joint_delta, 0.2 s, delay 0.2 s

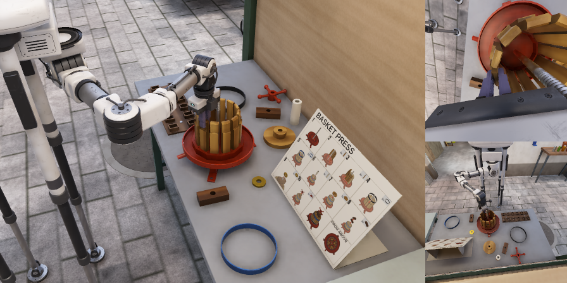R joints 77 91 -91 120 90 -88 -77, 641 -125 936, 0 1 -100, 87 49 0, 11. Torso joints 685. Base. Camera 292 -1204 1798, 25 72 -64, 94 -34 -1

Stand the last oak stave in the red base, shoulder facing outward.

R500499499500499501500519
